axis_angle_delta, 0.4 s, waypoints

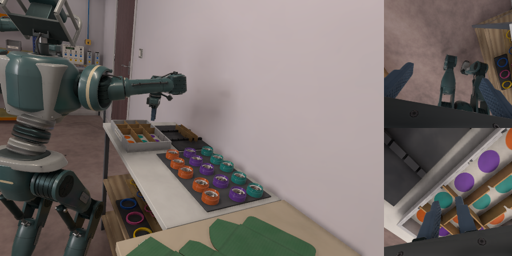R 447 -355 103, -1 0 -100, -100 -9 1, 25. L 359 211 301, 0 0 -100, 0 -100 0, 110. Base. Camera -888 -662 499, 95 6 -30, 10 -98 15

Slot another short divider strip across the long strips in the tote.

right position: 4.8 -6.4 0.4; rotation: 0.00 -0.02 -1.00 26.0
left position: 0.0 0.0 0.0
base: 0.0 0.0 0.0
